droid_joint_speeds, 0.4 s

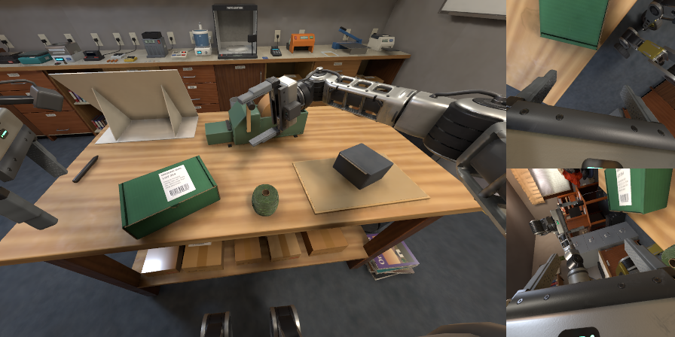R joints 84 31 -88 66 -16 81 -1, 468 -28 243, -44 87 -21, 9 -19 -98, 110. L joints 135 79 -116 127 -73 100 -16, 314 316 221, 0 0 -100, -89 -45 0, 110. Torso joints 396. Base. Head -5 46. Camera 120 -7 451, 69 -6 -72, -8 -100 0

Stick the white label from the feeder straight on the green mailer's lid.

[0.03, 0.01, -0.03, 0.00, 0.03, 0.01, -0.01, 0.00, 0.00, 0.00, 0.00, 0.00, 0.01, 0.00, 0.00, 0.00, -0.002, 0.000, 0.000, 0.000, 0.00, 0.00]
